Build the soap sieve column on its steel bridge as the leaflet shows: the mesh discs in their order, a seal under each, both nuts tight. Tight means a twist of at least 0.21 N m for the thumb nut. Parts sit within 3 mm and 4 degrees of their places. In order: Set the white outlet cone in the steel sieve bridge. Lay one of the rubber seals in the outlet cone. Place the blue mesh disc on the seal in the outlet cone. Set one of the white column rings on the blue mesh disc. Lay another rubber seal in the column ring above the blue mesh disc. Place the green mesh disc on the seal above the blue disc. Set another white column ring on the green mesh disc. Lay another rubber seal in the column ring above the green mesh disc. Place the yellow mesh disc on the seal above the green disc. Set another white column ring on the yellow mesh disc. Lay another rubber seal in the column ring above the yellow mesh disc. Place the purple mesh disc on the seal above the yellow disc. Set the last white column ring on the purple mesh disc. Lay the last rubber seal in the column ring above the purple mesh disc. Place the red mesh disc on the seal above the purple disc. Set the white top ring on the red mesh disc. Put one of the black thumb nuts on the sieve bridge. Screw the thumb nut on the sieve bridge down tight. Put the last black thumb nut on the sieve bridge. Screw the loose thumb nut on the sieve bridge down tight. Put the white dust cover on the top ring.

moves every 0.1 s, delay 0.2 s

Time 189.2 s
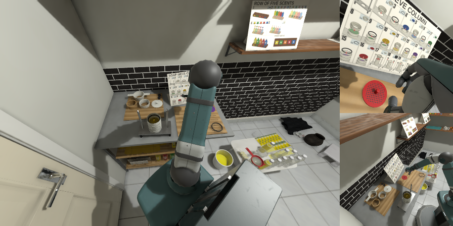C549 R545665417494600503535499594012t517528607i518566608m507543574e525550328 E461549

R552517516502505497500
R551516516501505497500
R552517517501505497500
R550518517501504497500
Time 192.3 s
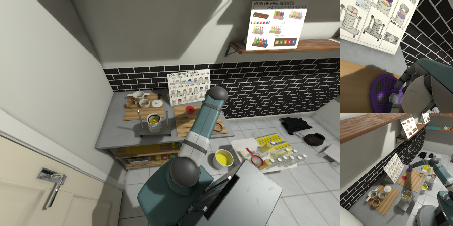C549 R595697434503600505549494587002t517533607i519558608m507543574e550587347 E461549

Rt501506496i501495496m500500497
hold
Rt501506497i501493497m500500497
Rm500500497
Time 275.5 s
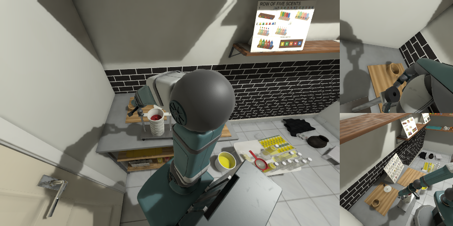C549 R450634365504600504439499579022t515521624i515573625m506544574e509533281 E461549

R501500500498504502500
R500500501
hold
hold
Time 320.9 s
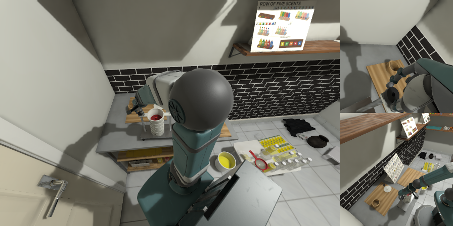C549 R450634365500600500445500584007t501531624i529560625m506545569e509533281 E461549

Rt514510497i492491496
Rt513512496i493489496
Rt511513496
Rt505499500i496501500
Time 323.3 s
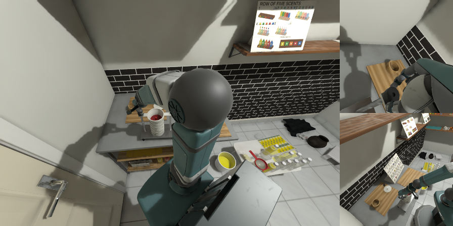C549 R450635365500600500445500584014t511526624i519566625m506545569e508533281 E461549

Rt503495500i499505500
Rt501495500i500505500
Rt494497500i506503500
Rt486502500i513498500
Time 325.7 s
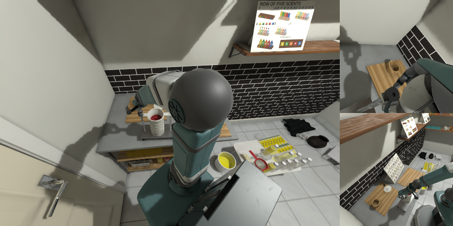C549 R450635365500600500445500584021t516522624i514570625m507545569e509533281 E461549

Rt482509500i516492500
Rt490510500i509491500
Rt501512499i500489498
Rt509514499i493487497
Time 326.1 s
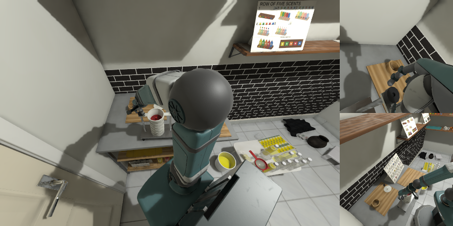C549 R450635365500600500445500584014t498526625i532566625m506545569e509533281 E461549

Rt510512498i492487496
Rt511507500i494491498
Rt512506499i494492497
Rt513506499i493493497
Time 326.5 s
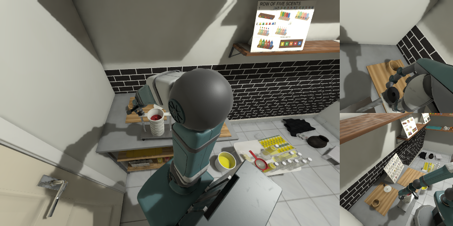C549 R450635365500600500445500584003t499534624i531559625m506545569e509533281 E461549

Rt514507498i492493496
Rt514509497i492492496
Rt514510497i492491496
Rt513511496i493490496
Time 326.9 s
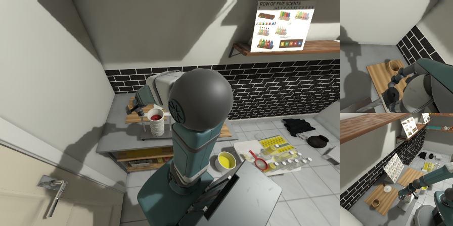C549 R450635365500600500445500584010t504529624i526563625m506545569e509533281 E461549

Rt512512497i495489497
hold
Rt505497500i497503500
Rt505495500i498505500
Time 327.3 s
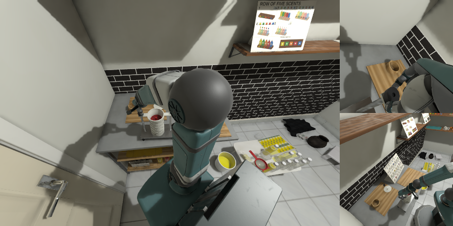C549 R450635365500600500445500584015t512526624i517566625m506545569e508533281 E461549

Rt502495500i500505500
Rt493498500i507502500
Rt484503500i514497500
Rt481508500i517492500
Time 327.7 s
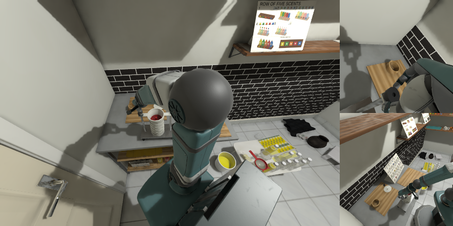C549 R450635365500600500445500584021t516521624i515571625m507545569e509533281 E461549

Rt487510500i512491500
Rt497511500i504490499
Rt507513499i496488497
Rt511513499i492487496
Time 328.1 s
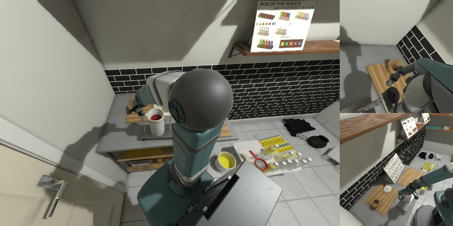C549 R450635365500600500445500584011t496528624i533563625m506545569e509533281 E461549

Rt511507499i493491497
R500500500t511507499i493492497
Rt512507499i493492497
Rt513507498i492492496
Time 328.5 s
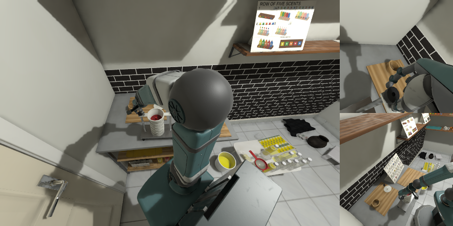C549 R450635365500600500445500584005t500533624i530560625m506545569e509533281 E461549

Rt515507498i492492496
Rt516508497i492492496
Rt516509497i492491496
Rt516511498i493490497
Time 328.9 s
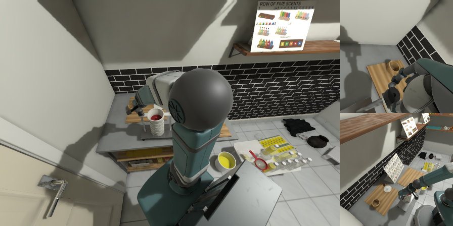C549 R450635364500600500445500584010t502529623i525563625m506545569e509533281 E461549

hold
Rt510498501i496502500
Rt510495500i498505500
Rt508495500i498506500
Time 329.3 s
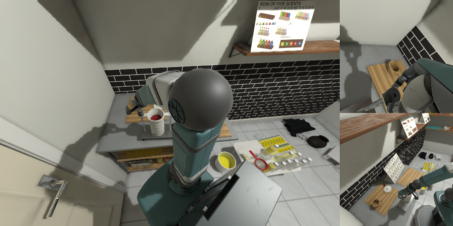C549 R449635364500600500445500583014t507526624i516566625m506545569e509533281 E461549

Rt498497500i504503500
Rt488501500i512499500
Rt482506500i517494500
Rt483509500i515492500
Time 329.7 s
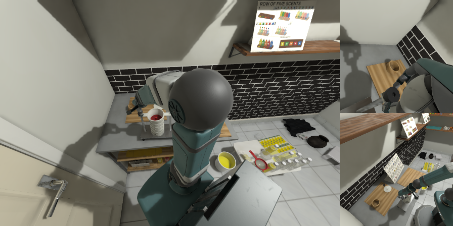C549 R450635365500600500445500584022t514521624i517571625m507545569e508533281 E461549

Rt492510500i507491499
Rt503512500i498489498
Rt510514499i493486497
Rt512508500i493490498
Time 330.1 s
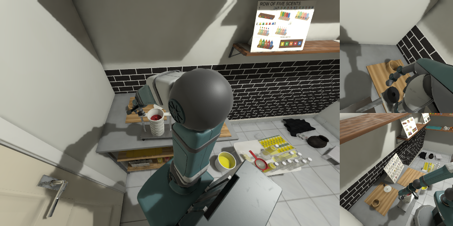C549 R450635365500600500445500584009t496530624i533562625m506545569e508533281 E461549

hold
Rt511506499i494492497
Ri494492497
Rt512507498i493492496
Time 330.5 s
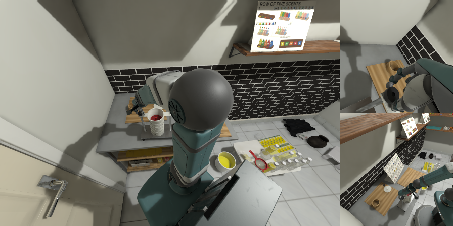C549 R450635365500600500445500584005t500533624i530560625m506545569e508533281 E461549

Rt514507498i493493496
Rt515507498i493493496
Rt516508499
Ri495492497
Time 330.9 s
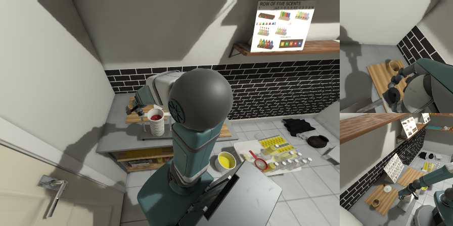C549 R449635364500600500445500584007t499531623i526561625m506545569e509533281 E461549

Rt513510499
Rt511504500i497497499
Rt510495501i499504500
Rt509492501i500508500
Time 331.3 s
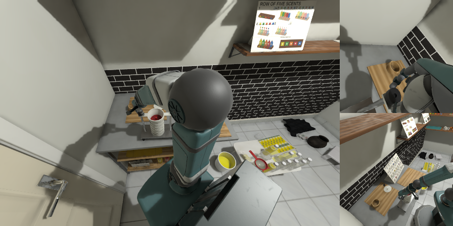C549 R449635364500600500445500583010t500529622i522563625m506545569e509533281 E461549

Rt509494501i499507500
Rt505496500i497504500
Rt505498500i495502500
Rt505499500i495501500
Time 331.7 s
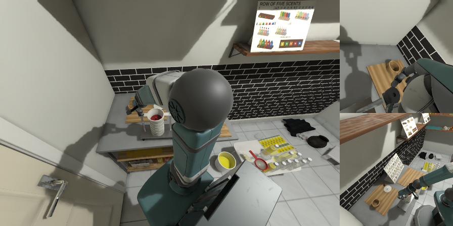C549 R450635364500600500445500584020t509522624i521570625m506545569e508533281 E461549

Rt499500500i501500500
Rt501500501i498501501m500499503
Rt501500501m500499504
Rt503500501i497503501m500499504
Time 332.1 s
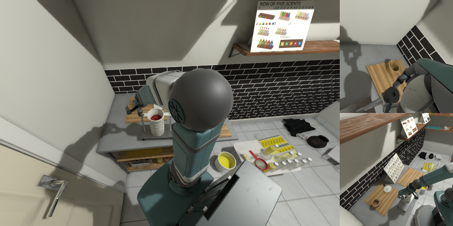C549 R450635365500600500445500584022t513521624i518571625m506545570e508533281 E461549

R500501500501497498500i499500500
R499501500503492495500
R499501500505489494500
R499501499506488494500
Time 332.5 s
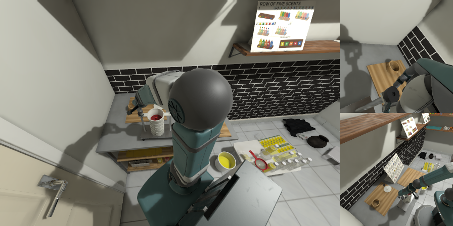C549 R450635365502600501443500582023t515521625i515573626m507544574e508533281 E461549

R499501498506488494500
R498500498506488494500
R499500499505489495500
R499500499505491495500
